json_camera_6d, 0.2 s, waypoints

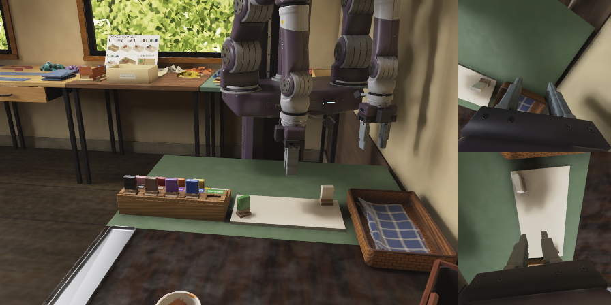R 164 41 1009, 0 94 35, -2 35 -94, 28. L 425 -25 1119, 0 93 36, 99 -6 15, 50. Base. Camera 525, 0 -93 -36
{"right": {"position": [0.164, 0.041, 1.009], "rotation": [1.000, 0.012, -0.021, -0.024, 0.353, -0.935], "gripper": 0.028}, "left": {"position": [0.425, -0.025, 1.119], "rotation": [-0.165, -0.357, 0.919, 0.986, -0.063, 0.153], "gripper": 0.050}, "base": [0.000, 0.000, 0.000]}

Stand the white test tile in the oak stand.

{"right": {"position": [0.211, 0.043, 1.016], "rotation": [1.000, -0.001, -0.004, -0.003, 0.354, -0.935], "gripper": 0.028}, "left": {"position": [0.425, -0.025, 1.119], "rotation": [-0.165, -0.357, 0.919, 0.986, -0.062, 0.153], "gripper": 0.050}, "base": [0.000, 0.000, 0.000]}
